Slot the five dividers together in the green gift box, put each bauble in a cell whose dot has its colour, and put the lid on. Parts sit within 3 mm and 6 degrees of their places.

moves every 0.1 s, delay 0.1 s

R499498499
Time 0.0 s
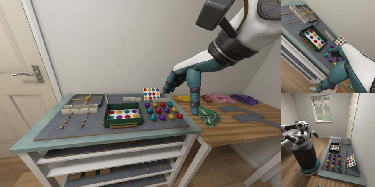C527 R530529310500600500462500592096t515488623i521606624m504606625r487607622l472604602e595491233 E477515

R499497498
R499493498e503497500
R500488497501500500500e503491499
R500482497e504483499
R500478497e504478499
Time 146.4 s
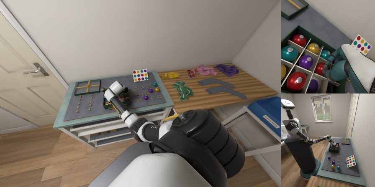C549 R454657388500600500488500599005t515533624i516560626m507545563r490543556l478542551e500620296 E458549

R540482499i500502500m500498504r500497503l500499503
R555491498499500500500m500499507r500498506l501497504
R559496498m500500506r500499504l501498505
R560499497m500500504r500500503l500500503
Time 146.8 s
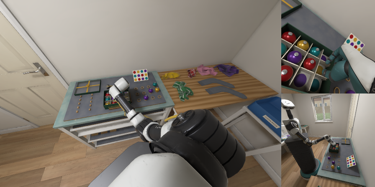C549 R467650388500600500488500599007t515531624i516563626m507543567r490540560l478540554e511623297 E458549

R559500498m500500502r500500502l500500503
R559500498500501500500m500500502r500500502
R559500498m500500502r500500502l501499502
R559500498m500500502r500500502l501500502
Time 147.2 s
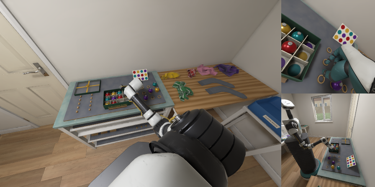C549 R489651387500600500488500599008t515531624i516563626m507543572r490540563l478539558e534625298 E458549

R555502498r500500502
R541509498
R522515498
R508513499
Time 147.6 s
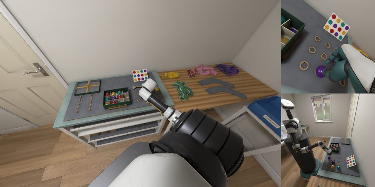C549 R509652387500600500489500599008t515531624i516563626m507543574r490540566l479539560e561617299 E458549

hold
hold
hold
hold
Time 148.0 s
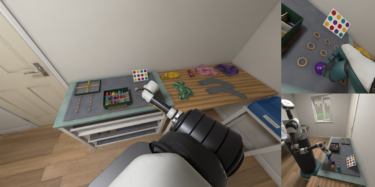C549 R512656386500600500489500599008t515531624i516563626m507543574r490540566l479539560e564616298 E458549

hold
R499499499
R498499500
hold
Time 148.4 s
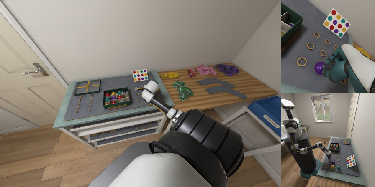C549 R512656386500600500489500599008t515531624i516563626m507543574r490540566l479539560e564616298 E458549

hold
hold
R499504500t500504500i500494500
R499508500
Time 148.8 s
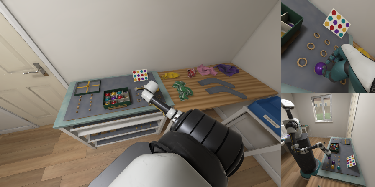C549 R512656387500600500489500599007t515531624i516563626m507543574r490540566l479539560e563617298 E458549

R498508500t500504500i501493499
R498502499t500504500i501493499
Rt500503499i501494498
Rt501509497i502490497m500500498r500501498l500500498
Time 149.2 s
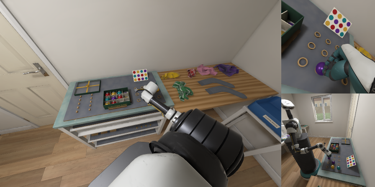C549 R511658387500600500489500599002t515534625i516558626m507543574r490540566l479539560e562618297 E458549

Rt501513496i502487495m500500497r500500497
Rm500500497l501500497
Rt501511496i502487495m500500497r500500497
R500498498m500500497r500500497l501501497
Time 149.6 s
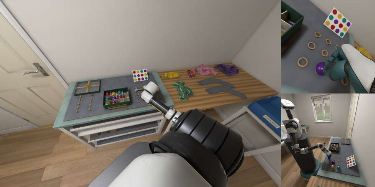C549 R511659387500600500489500599000t515535624i516557626m507543571r490540563l479539557e562618297 E458549

R500489499m500500497
R498476499m500500497r500500497l500500498
R490460498m500500497l500500498
R482454495500498500500
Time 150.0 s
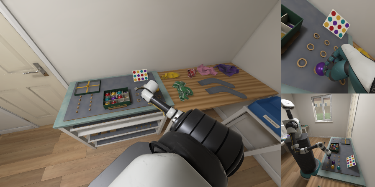C549 R511653387500600500489500599000t515535624i516557625m507544567r490540560l479540554e563616298 E458549

R471463492500492500500m500500497r500501498l500501498
R462478490500486499500
R452492488500482499500
R445496487500481500500m500501499r499501499l500501499
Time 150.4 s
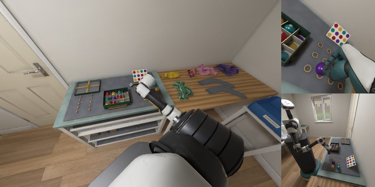C549 R500642384500600500477500597000t515535624i516557625m507544564r490541558l479541552e557617302 E458549

R441498486500481500500
R441497485500481500500
R440497485500481500500t502511497r500501499
R442498485500481501500
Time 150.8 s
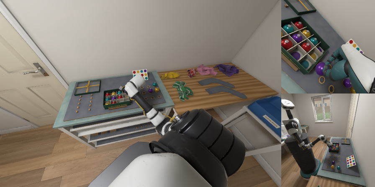C549 R479641379500600500454500589001t515535624i516557625m507545563r490542557l478541552e535625298 E458549

R447499486500482500500
R455502488500484500500
R469510492500489500500
R482517495
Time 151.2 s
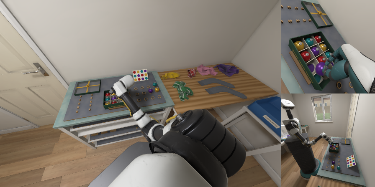C549 R459642375501600500435501576001t516535624i516557625m507545563r490542556l478541551e515625295 E458549

R493515497
hold
hold
hold
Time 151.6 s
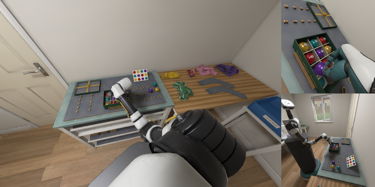C549 R456647374500600500433500574001t516535624i516557625m507545563r490542556l478541551e512625293 E458549

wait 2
R500505499
R500512500
R500520500
R500522499
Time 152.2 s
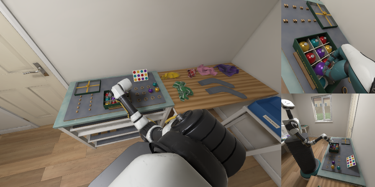C549 R456649374500600500433500574001t516535624i516557625m507545563r490542556l478541551e513625293 E458549

R500520499
R500514499
R499506499
hold
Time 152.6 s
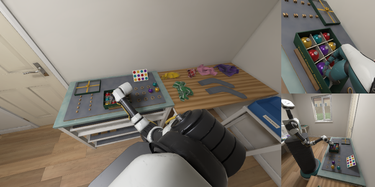C549 R456657374500600500433500574001t516535624i516557625m507545563r490542556l478541551e514626291 E458549

hold
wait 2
R500499499t501509497i502491497
R500500499t500503499i500497499
Rt500499500i500501500
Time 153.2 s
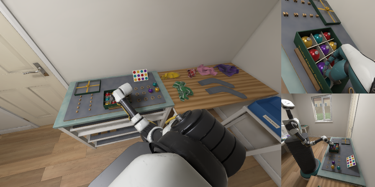C549 R456658374500600500433500574001t516535624i516557625m507545563r490542556l478541551e514626291 E458549

R500497499t500497500i499503500
R501487499t500496500i499504500
R503478500
R516476507500496500500t500499500i500503500m500500502r500499502l500499502
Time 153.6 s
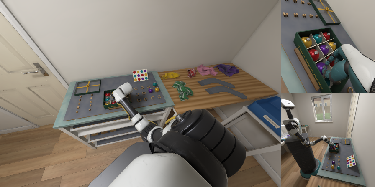C549 R457656374500600500433500574007t515531624i515560626m507545563r490542556l478541551e514626291 E458549

R531482515500492500500i500502500m500497504r500499504l501497503
R545490522500488500500m499499507l500498505
R551496524500487500500m499500504r500499506l500499503
R552499525500487500500m500500503l500500502
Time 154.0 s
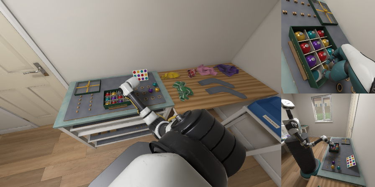C549 R469650381500600500426500567007t515531624i515563626m506543569r490541560l478539555e525624299 E458549

R552499525500487500500m500500502r500499505l501500502
R550499525500487501500m500500502r500500502
R551499525500486501500m500500502r500500502l501500502
R552499525500487501500m500500502l500500502
